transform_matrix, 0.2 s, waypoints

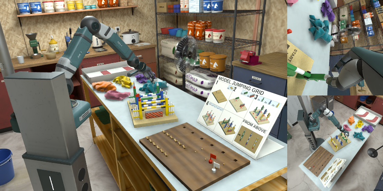R 610 -324 177, 10 -53 -84, 99 6 8, 6, tips 15 31 124, 15 63 125, 7 43 72. Base. Camera -860 -724 684, 88 29 -37, 28 -96 -7
matrix: -0.007 0.995 0.101 0.610 0.848 0.060 -0.526 -0.324 -0.529 0.082 -0.844 0.177; gripper: 0.006; thumb: 0.015 0.031 0.124; index: 0.015 0.063 0.125; middle: 0.007 0.043 0.072
base: 0.000 0.000 0.000

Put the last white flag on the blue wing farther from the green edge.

matrix: -0.001 0.995 0.098 0.601 0.849 0.053 -0.526 -0.324 -0.528 0.083 -0.845 0.177; gripper: 0.008; index: 0.015 0.062 0.125
base: 0.000 0.000 -0.001
